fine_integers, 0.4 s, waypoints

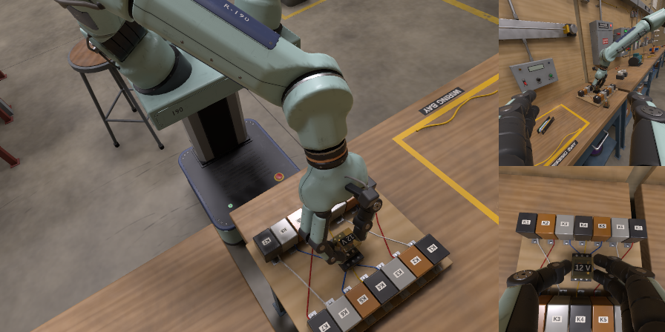R 753 -65 972, 41 -2 -91, -2 -100 1, 34, tips 0 -28 176, 15 28 177, -15 28 178. L 436 377 1204, 72 -67 -15, -69 -72 -9, 152, tips 0 92 177, 15 -91 178, -15 -91 178. Camera 881 -257 1513, -55 20 -81, 51 85 -13
75289,-6504,97198,30517,-268,6616,3368,0,-2773,17551,1517,2844,17746,-1517,2847,17760,43629,37667,120401,19240,-8616,17146,15230,0,9206,17655,1517,-9065,17799,-1517,-9065,17799

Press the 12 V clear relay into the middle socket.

75226,-6482,97122,30516,-262,6597,4518,0,-3452,17650,1517,3344,17746,-1517,3347,17760,43611,37682,120385,19240,-8616,17149,15230,0,9206,17655,1517,-9065,17799,-1517,-9065,17798
